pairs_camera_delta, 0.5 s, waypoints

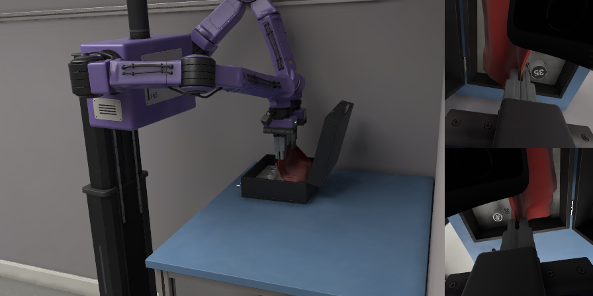R 184 21 1567, 5 96 28, 92 7 -39, 4. L 232 -12 1676, 5 96 28, -92 -7 39, 4. Base. Camera 608, -5 -96 -28

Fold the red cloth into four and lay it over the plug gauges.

R: position x=-56 y=+47 z=+38 grip=+18 | L: position x=-55 y=+46 z=+39 grip=+18 | base forward=+0 left=+0 turn_left=+0.0
